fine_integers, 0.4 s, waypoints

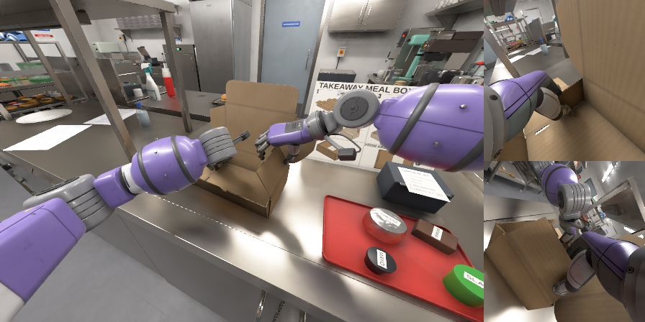R 580 15 1011, 35 20 -91, -3 98 20, 54, tips 14 7 125, 21 76 125, 4 77 125, -12 77 122. L 621 203 927, 37 -8 -93, -53 -84 -14, 0, tips 16 -43 122, 19 -57 124, 4 -51 123, -12 -52 121. Base. Head 13 36. Camera 188 19 1271, 79 18 -58, 22 -98 0
58012,1504,101057,64,27663,2910,5386,1425,749,12452,2115,7598,12509,410,7673,12511,-1219,7684,12191,62091,20274,92741,-29217,8827,-5932,0,1631,-4337,12249,1929,-5675,12426,372,-5088,12263,-1222,-5190,12137,0,0,0,2193,6200

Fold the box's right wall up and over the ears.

58375,2322,98898,-263,27276,2171,3651,1571,2130,12377,2111,7262,12514,405,7636,12497,-1219,7216,12191,62146,20237,92598,-29279,8928,-5788,0,1237,-7395,10506,1985,-3381,11234,567,-3379,11140,-1221,-5260,12138,-15,-21,-2,2305,6199
